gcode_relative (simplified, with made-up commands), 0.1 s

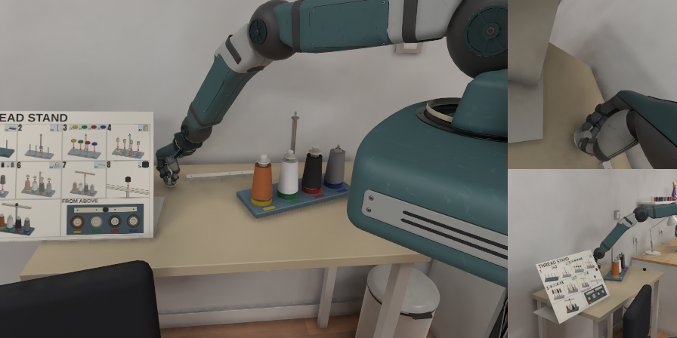R 784 -104 808, 10 -11 -99, 99 -4 11, 9, tips 16 33 124, 24 57 125, 6 56 125. Base. Camera 22 497 1309, 54 -72 -44, -79 -61 3

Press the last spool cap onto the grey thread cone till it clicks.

G91 G1 X-5.1 Y-14.6 Z14.3 A0.0 B0.0 C-1.1 S0.0
M100 (index) -0.5 -1.5 -0.1
M100 (middle) 0.1 -1.2 -0.4
